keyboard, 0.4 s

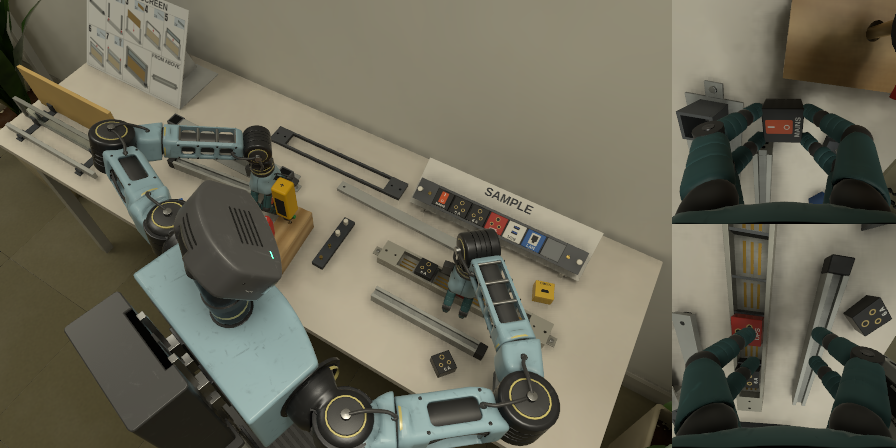R 244 1089 503, 0 100 0, -41 0 -91, 57, tips 19 -37 131, 19 37 131, -19 37 131, -19 -37 131. L -209 1128 807, 0 100 0, -37 0 -93, 37, tips 19 25 130, 19 -28 131, -19 -28 131, -19 25 131. Base. Camera 1902, -3 84 54, 100 3 0

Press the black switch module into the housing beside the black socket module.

R> a27 f2 s92 q31 L> d58 r53 w42 x15
